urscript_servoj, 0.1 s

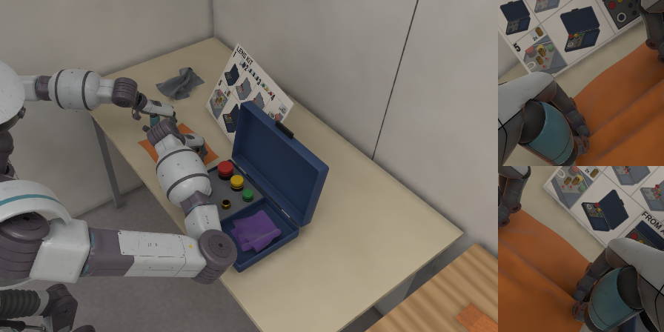R joints 85 22 -72 107 26 -88 67, 703 92 19, -1 0 -100, 99 11 -1, 0, tips 22 51 151, 30 69 153, 6 69 153. L joints 73 61 -56 113 45 -61 41, 716 289 19, 0 0 -100, -99 17 0, 0, tips 22 -52 151, 29 -67 153, 6 -68 152. Torso joints 416. Base. Camera 63 -968 1263, 46 53 -72, 77 -64 2
servoj([1.4790, 0.3820, -1.2559, 1.8603, 0.4589, -1.5375, 1.1759]) # right
rq_move(255) # right
set_thumb([0.022, 0.051, 0.151]) # right
set_index([0.030, 0.069, 0.153]) # right
set_middle([0.006, 0.069, 0.153]) # right
servoj([1.2751, 1.0694, -0.9721, 1.9665, 0.7874, -1.0697, 0.7108]) # left
rq_move(255) # left
set_thumb([0.022, -0.052, 0.151]) # left
set_index([0.029, -0.067, 0.153]) # left
set_middle([0.006, -0.068, 0.152]) # left
set_torso([0.416])
set_base([0.000, 0.000, 0.0000])

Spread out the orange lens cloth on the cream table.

servoj([1.4819, 0.3807, -1.2532, 1.8626, 0.4639, -1.5460, 1.1734]) # right
set_thumb([0.023, 0.065, 0.146]) # right
set_index([0.030, 0.059, 0.150]) # right
set_middle([0.007, 0.065, 0.152]) # right
servoj([1.2792, 1.0687, -0.9703, 1.9681, 0.7911, -1.0764, 0.7091]) # left
set_thumb([0.024, -0.065, 0.146]) # left
set_index([0.029, -0.056, 0.149]) # left
set_middle([0.006, -0.067, 0.152]) # left
set_base([0.000, 0.000, -0.0001])
